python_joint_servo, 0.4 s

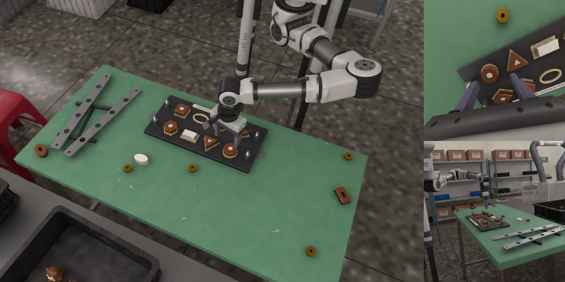R joints -39 102 93 126 -98 -81 -58, 597 -155 94, 0 0 -100, -46 -89 0, 69. Torso joints 616. Base. Camera 1272 -88 1023, -57 -10 -81, -18 98 0
arm.servo_j([-0.689, 1.779, 1.618, 2.200, -1.713, -1.412, -1.012])
arm.gripper.move(0.069)
torso.move(0.616)
base.move(0.000, 0.000, 0.000)

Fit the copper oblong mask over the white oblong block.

arm.servo_j([-0.975, 1.760, 1.610, 2.202, -1.704, -1.431, -0.567])
